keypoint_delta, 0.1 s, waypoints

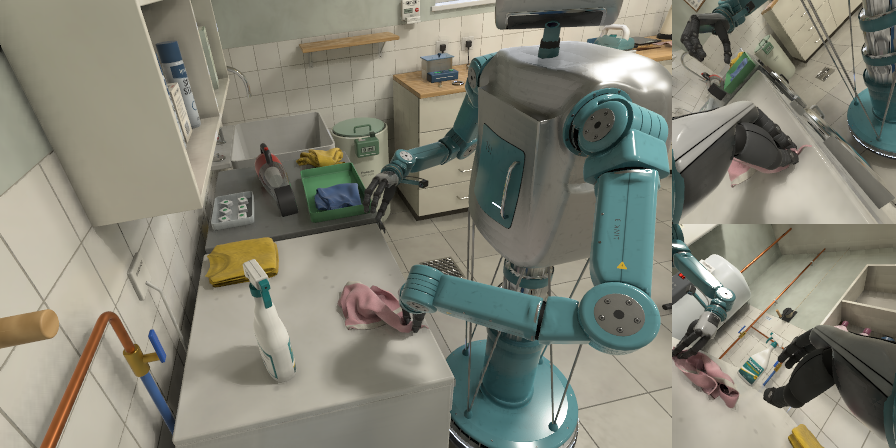R 46 554 916, -39 62 -68, -32 -79 -53, 46, tips 15 16 125, 21 77 126, 4 77 126. L 104 689 649, 0 100 0, 14 0 -99, 0, tips 15 -36 126, 21 -49 125, 4 -49 126. Base. Camera 1555, -6 53 84, 99 10 0

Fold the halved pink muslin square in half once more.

R499499500499497498503504502t500500500i500499501m500500500 L501502500500500496499500505t504462482i497523488m501513493 B500500500
